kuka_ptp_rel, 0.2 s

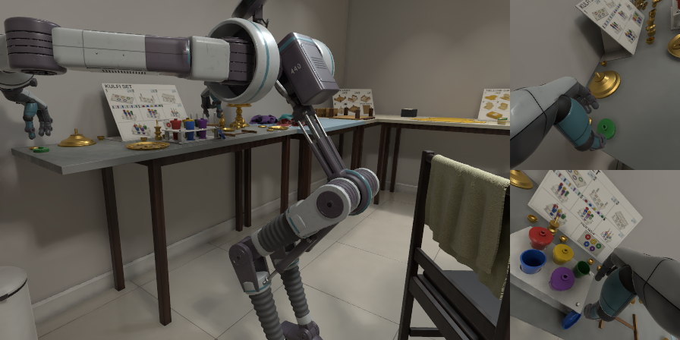R joints 140 59 -101 140 59 -88 82, 584 -189 942, -1 -14 -99, 100 -4 0, 39, tips 21 17 153, 21 99 155, 8 54 93. L joints 129 63 -99 73 120 -57 -47, 842 486 894, 1 -1 -100, -68 74 -2, 60, tips 21 -18 153, 34 -98 155, 9 -98 155. Torso joints 326. Base. Camera -550 932 1047, 60 -77 -24, -79 -61 0

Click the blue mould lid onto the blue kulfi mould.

R: PTP_REL {A1 -0.50, A2 -2.56, A3 -0.10, A4 0.40, A5 0.41, A6 -6.18, A7 8.68}
R: GRIP(39.0)
L: PTP_REL {A1 0.01, A2 0.05, A3 0.01, A4 0.03, A5 0.01, A6 0.00, A7 -0.02}
